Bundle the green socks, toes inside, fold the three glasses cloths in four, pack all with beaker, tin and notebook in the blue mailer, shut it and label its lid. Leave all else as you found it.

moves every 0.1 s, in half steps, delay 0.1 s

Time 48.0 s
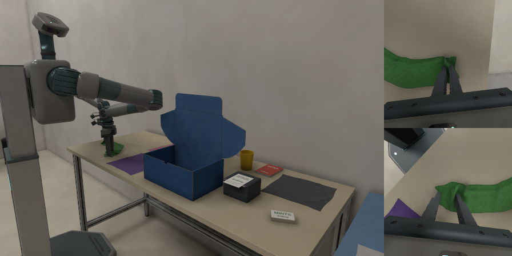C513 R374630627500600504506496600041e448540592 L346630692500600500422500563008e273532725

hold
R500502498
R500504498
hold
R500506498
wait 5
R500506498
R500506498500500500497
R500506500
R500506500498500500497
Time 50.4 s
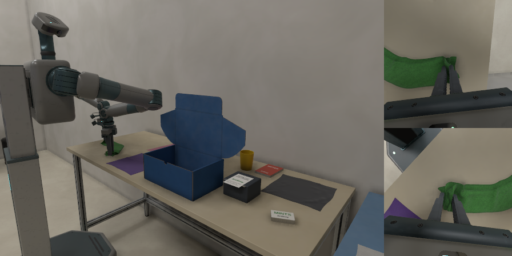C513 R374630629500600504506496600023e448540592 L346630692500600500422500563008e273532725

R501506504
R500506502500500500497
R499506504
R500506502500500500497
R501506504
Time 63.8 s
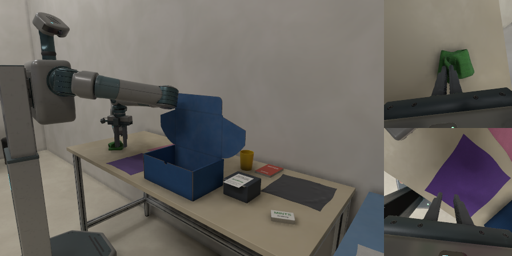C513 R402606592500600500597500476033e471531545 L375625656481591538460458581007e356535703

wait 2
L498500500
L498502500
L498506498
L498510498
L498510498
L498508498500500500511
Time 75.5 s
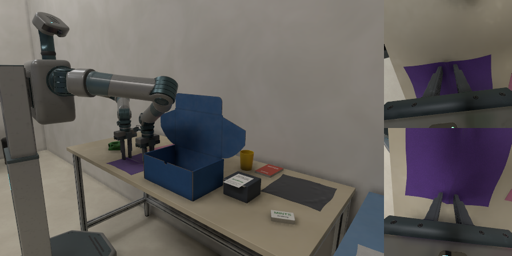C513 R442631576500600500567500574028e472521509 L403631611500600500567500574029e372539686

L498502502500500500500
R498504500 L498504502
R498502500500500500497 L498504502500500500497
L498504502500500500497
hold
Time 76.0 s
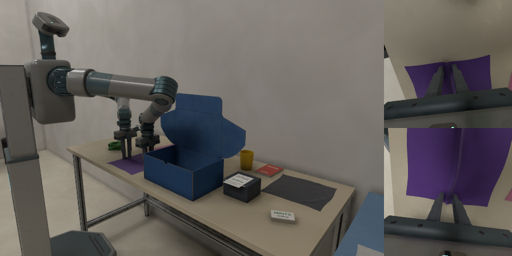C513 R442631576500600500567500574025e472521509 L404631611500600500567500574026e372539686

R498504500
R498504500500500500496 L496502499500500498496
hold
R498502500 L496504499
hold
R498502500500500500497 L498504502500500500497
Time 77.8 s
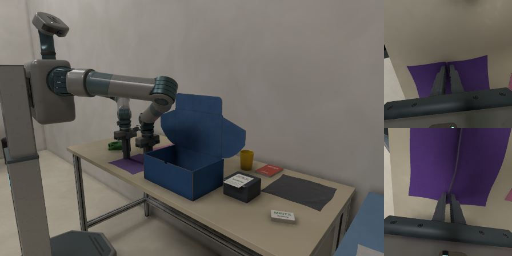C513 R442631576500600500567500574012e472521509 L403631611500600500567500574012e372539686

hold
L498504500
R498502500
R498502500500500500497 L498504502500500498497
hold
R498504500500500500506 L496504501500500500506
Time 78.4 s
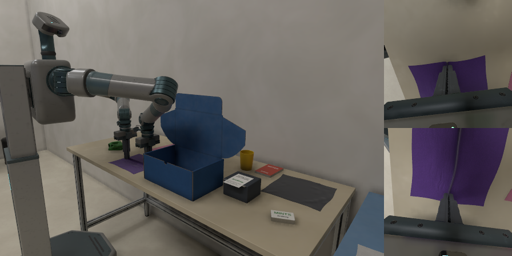C513 R442631576500600500567500574002e472521509 L404631611500600500567499574002e372539686

hold
R498504500500500500495 L496502499500500500495
L498502500
R496502499 L498504500
hold
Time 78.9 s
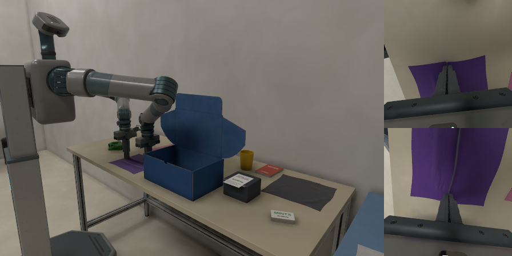C513 R442631576500600500567500574002e472521509 L403631611500600500567500574002e372539686

hold
R498504500
hold
hold
L498502502
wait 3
R496492499 L498492500
R496478497 L498478500
R498456500 L498456500
R496436499 L496440501
R496426499 L494430501
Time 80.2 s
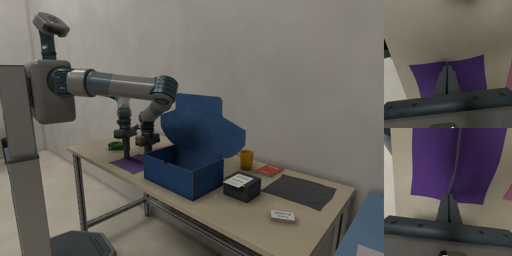C513 R442626576500600500567500574002e472518507 L404626611500600500567500574002e373535687

R496422499498502500500 L496424499
R496420501 L494420499
R494418501e497452492 L494418501
R490424503e497456495 L491424505
R483432506e498460502 L485434508500502502500e494450513
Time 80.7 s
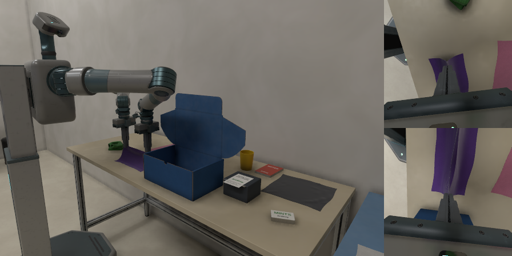C513 R442609576500600500568500574002e471508503 L403609611501600500567499574002e373524689

R470446514500504500500 L475446519500506502500
R454460522500508500500 L465460531500510500500
R439474532500512500500 L453474546500512500500
R430480540500512500500 L445480557500512500500
R427488542500512500500 L445490559500512502500
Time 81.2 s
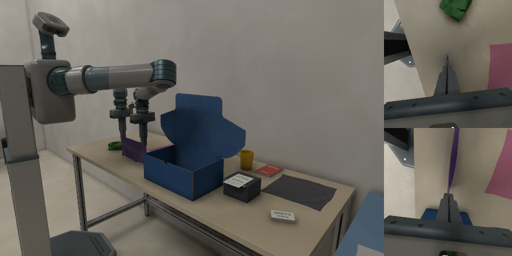C513 R433599580500600500571500570002e473503513 L396599618501600500571500570002e366517697

R429496542500512500500e509500590 L447496557500510502500
R436502539500510502500e503506589 L450502551500510500500
R442504536500508502500e500506585 L455504546500510500500
R454504528500508500500 L464504537
R467502519500506500500 L474502527502506500500
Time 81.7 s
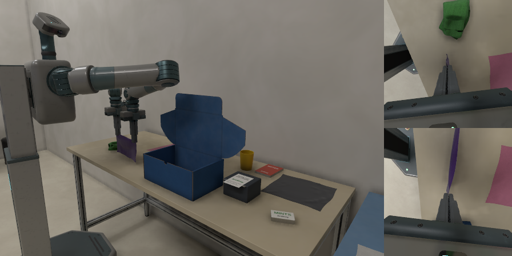C513 R419599589500600500577500564002e474504532 L386599629500600499577500564002e354516708

R482500510 L484500514
hold
R496500499
hold
hold
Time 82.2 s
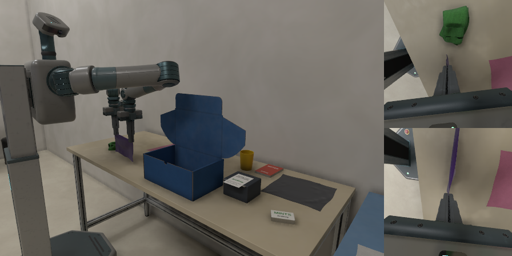C513 R416599591500600500578500563002e473504535 L383599632500600500578500563002e352516709

R498498500
hold
hold
hold
hold
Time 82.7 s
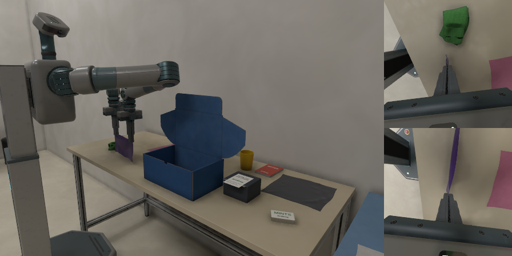C513 R416599591500600500578500563002e473504535 L383599632500600500578500563002e352516709

hold
hold
hold
hold
hold
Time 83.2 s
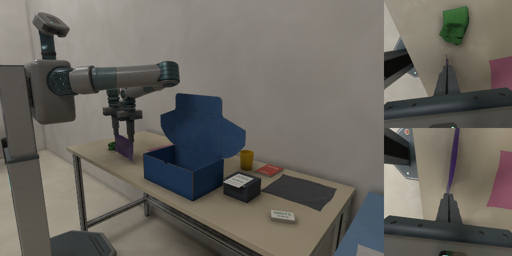C513 R416599591500600500578500563002e473504535 L383599632500600500578500563002e352516709

hold
hold
hold
R505498509 L505500509498500500500
R511500520 L511500520
R521500535 L521500535
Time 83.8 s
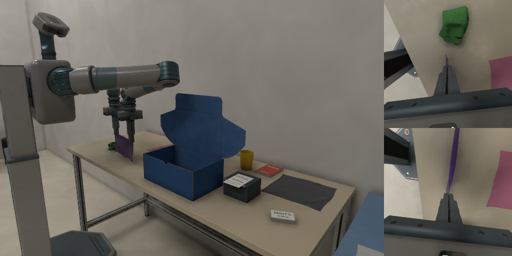C513 R417599592500600500578500563002e473504535 L384599633500600500578500563002e351516710

R528502546 L528502544
R535504550502500498500 L538504548
R540510546 L542508544
R534518533 L536518533
R520526517 L519526519
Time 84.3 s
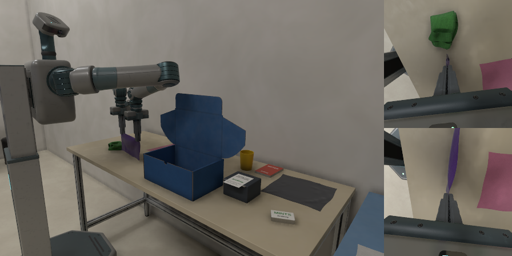C513 R425601602500600500578500563002e473505538 L392601643500600499578501563002e347516713

R493532493 L491532495
R469534475e501524506 L467534475e505524497
R455536465500500500500 L455538463e509526493
R453538465 L455540465e510534489
R456542467 L457542465e507540491
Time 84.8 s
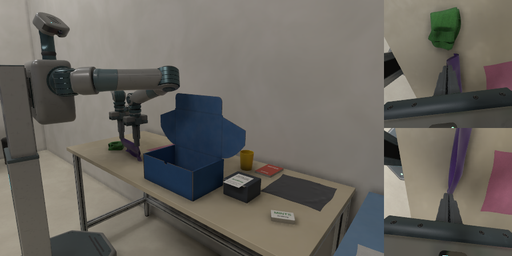C513 R420609598500600500578499563002e473511540 L387609639500600500578500563002e348522711

R460544468 L458544468
R460546468 L460544468
R460546468 L460546470
R460544470 L460544470
R460544470 L462544470
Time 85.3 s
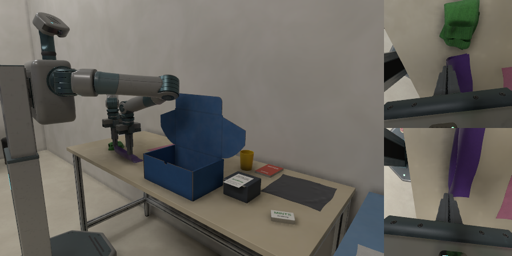C513 R411620591500600500578500563002e473522542 L379620632500600499578500563002e349532709

R464542473 L462542470
R466538473 L466540473
R473530478 L473532480
R480522485 L480522485
R489512492 L489510490
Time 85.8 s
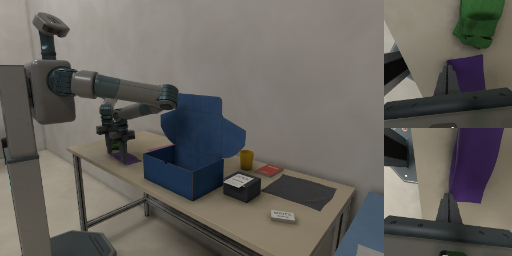C513 R405628586500600500578500563002e471532542 L372628627500600500578500563002e350541706

hold
hold
R498498500
hold
R498498500500500500510 L498498500500500500510
R496498499500500500506 L496498499500500500506
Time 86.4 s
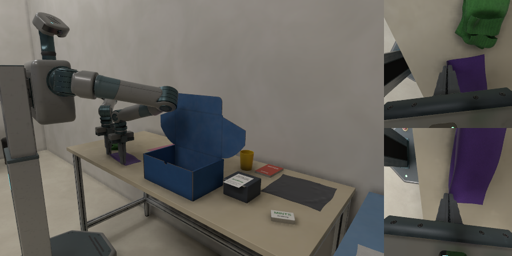C513 R404629585500600500578500563012e471533542 L372629626500600499578500563012e350542706

R496498497500500500506 L496498499500500500507
R494498497 L494498497
R495498495500500500512 L492498497500500500522
R493498495 L493498495
R493498495500500500504 L495498495502500500504
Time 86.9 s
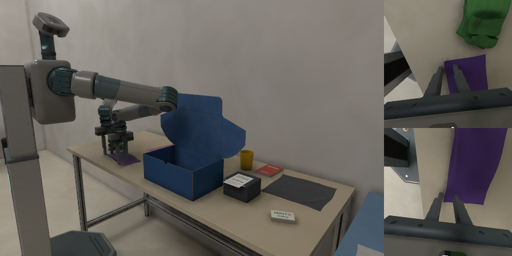C513 R404628585500600500578500563030e471533542 L371628626500600499578500563030e350542706

L494498497
R496498497
hold
L498500498
hold
hold
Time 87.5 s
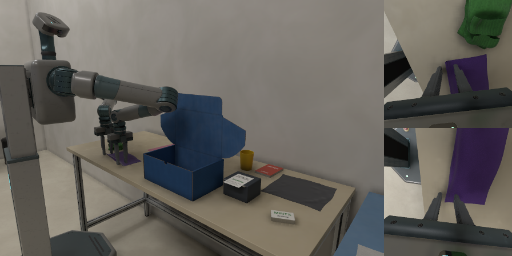C513 R403628584500600500578500563034e471533542 L370628625500600500578500563034e351543705

R498498500 L498498500
Re501488508
Re500464530
Re499442548
Re495426564
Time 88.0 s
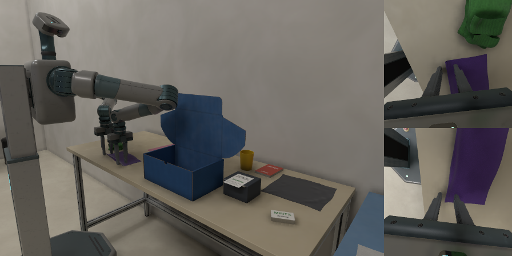C513 R403628584500600500578500563034e471528547 L370628625500600500578500563034e351543705

Re492422572
R498498500e485418577
Re477414588
Re470408593
Re465416590
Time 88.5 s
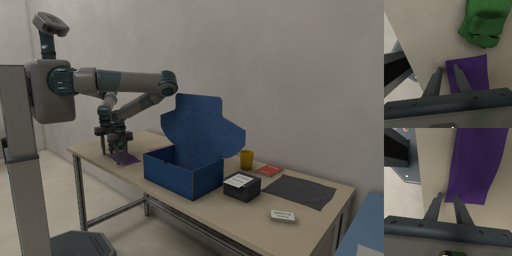C513 R403629584500600501578500563034e469513561 L370629625500600500578500563034e351543705

Re466428578
hold
hold
hold
hold
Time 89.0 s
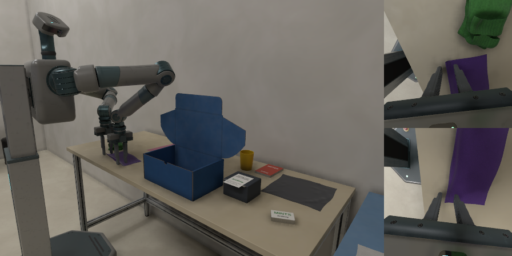C513 R403628584500600500578500563034e465504571 L370628625500600500578500563034e351543705

hold
R498496500 L498496500
R501482506500504500500e504492484 L503480507
R506466511500512500503e509486469 L512460514500500500503
R509454520500522500500e515484456 L527442526
R508454525500530500500e515492456 L542436534498498500500
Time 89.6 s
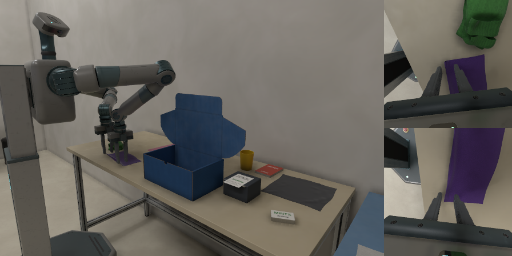C513 R404625586500600500581500559037e466502566 L372624627500600500578500563037e350537707

R504462527500536500500e516510456 L562438549
R500472528500542500500e513528464 L578446560500498500500
R496480528500544500500e513544467 L592454566500498500500
R494486525500544500500e510548475 L597462569500496500500
R492490525500544500500e506540487 L601470569
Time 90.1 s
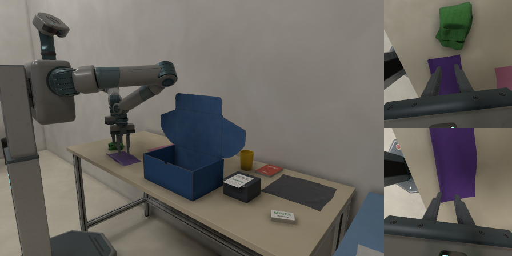C513 R405618592500600500594500533037e469508558 L388612639499600499577501564037e348523711

R492492525500544500500 L599478567
R492494529500544498500 L596488562500498498500
R490498529500544500503 L593496558
R488500529500544500500 L594502552502498498500e529496482
R490502529500544500500 L596506548502498498500
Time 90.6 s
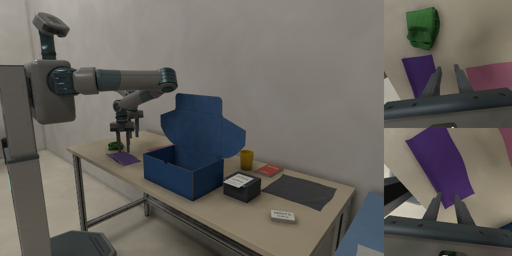C513 R403617598500600499600500499040e469514561 L410609654499600499576501565037e351520710

R490504529500544500500 L597508542
R488504529500544500500 L598512538
R488506531500544500500 L594516536500498498500
R488506531502544500500 L590518533
R488510529502544500500 L585522530e547522454
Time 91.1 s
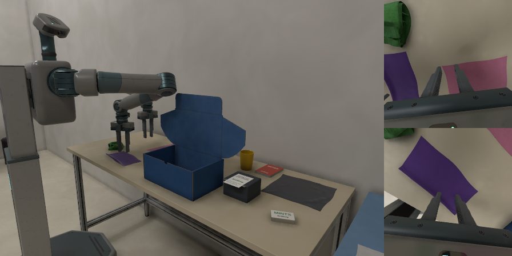C513 R401618605500600499594500465040e467519565 L432612663499600499575501566037e361523702

R488510527502544500500 L577524529e545520454
R488514525500544498500 L565528526
R488516525500542498500 L553534522
R489520523500540500500 L544538520
R489522521500538500500e492528511 L536542517
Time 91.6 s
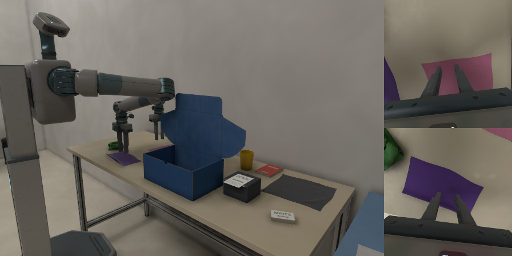C513 R399621611500600499577500436040e465526569 L448618670499600499575501566037e370529693

R490520515500530500500 L527536512
R492514511500522500500 L517526507
L507514505
R498502502502506500500
hold
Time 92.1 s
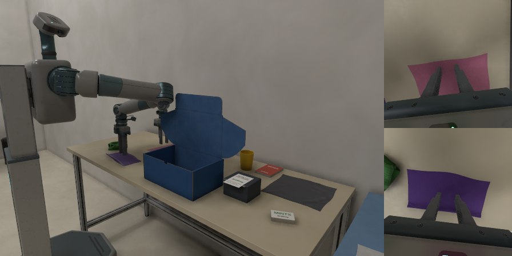C513 R397625614499600499563500423040e464529570 L453625672500600499575501566037e372533688

hold
hold
hold
hold
Re498472514
Re494446529
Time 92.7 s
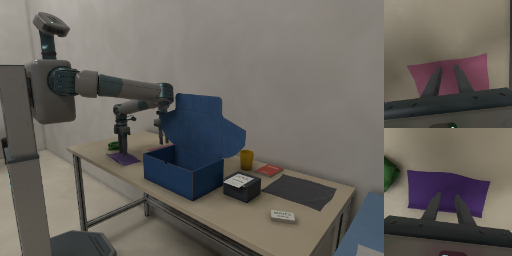C513 R397625614499600500563500422040e464529570 L453625672500600499575501567037e372533688

Re488424543
Re484424544
Re477422547
Re478434543
Re481448536
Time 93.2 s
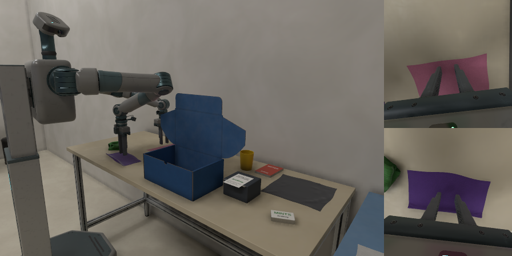C513 R397625614500600500563500422040e462516578 L453625672500600499575501567037e372533688

Re481450534
Re481450534
Re481450534
Re481450534
Re481450532 Le505504495
hold
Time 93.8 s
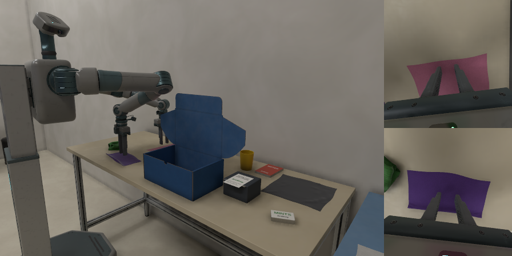C513 R397625614499600500563500422040e461514579 L453625672500600499575501567037e372533688

hold
R498508498498500500500 L496508497
R501518496 L497518495502498500500
R501524496e502530498 L497524495
R499522496500500498500e505536493 L496522497e506514489
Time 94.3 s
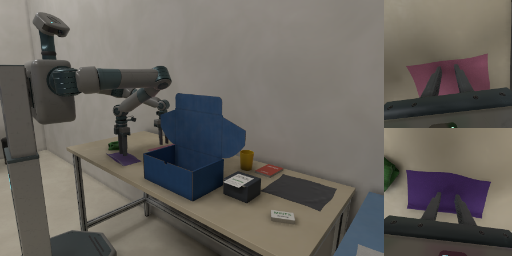C513 R398627614500600499563500422040e459512582 L453627672500600500574500567037e373534688

R498514498e505530493 L496514497e501508492
R498506500 Le503506492
hold
hold
L498498500
